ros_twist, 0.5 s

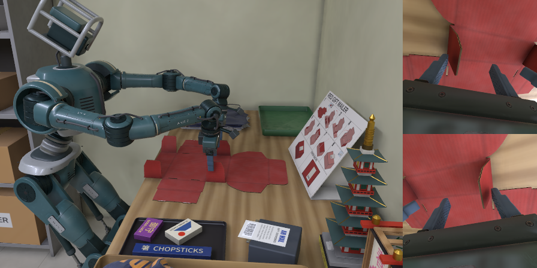R 602 -66 71, -1 24 -97, 4 -97 -24, 78. L 596 104 71, 1 -25 -97, 3 -97 25, 79. Base. Camera 808 -1247 617, -19 92 -35, 98 20 -1

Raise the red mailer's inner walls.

right_twist: {linear: {x: -0.137, y: -0.126, z: -0.014}, angular: {x: -0.27, y: -0.01, z: 0.00}}
right_gripper: {position: 0.100}
left_twist: {linear: {x: -0.145, y: 0.114, z: -0.016}, angular: {x: 0.29, y: 0.00, z: 0.00}}
left_gripper: {position: 0.100}
cmd_vel: {linear: {x: 0.000, y: 0.000}, angular: {z: 0.000}}
